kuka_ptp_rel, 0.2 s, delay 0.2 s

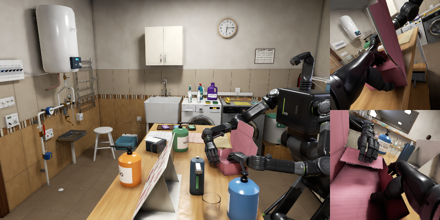R joints 50 13 -43 47 103 -63 -64, 546 -3 894, -14 50 -86, 36 83 42, 84, tips 30 -4 123, 21 95 125, 4 95 125, -13 96 121, -27 94 107. L joints 30 31 -33 80 105 -65 -65, 454 86 912, -5 -54 -84, -24 82 -52, 78, tips 15 -1 124, 21 -93 125, 4 -93 125, -12 -92 122, -27 -93 108. Torso joints 374. Base. Camera 1082 1211 1537, -16 -96 -23, -99 17 -1

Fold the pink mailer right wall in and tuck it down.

R: PTP_REL {A1 -0.02, A2 0.02, A3 -0.01, A4 0.08, A5 -0.01, A6 0.02, A7 0.04}
R: GRIP(81.2)
L: PTP_REL {A1 4.34, A2 -0.39, A3 -3.35, A4 -3.08, A5 -2.25, A6 -5.00, A7 1.70}
L: GRIP(77.6)
L: SET_ring({ring_x -0.3, ring_y -1.1, ring_z -0.2})
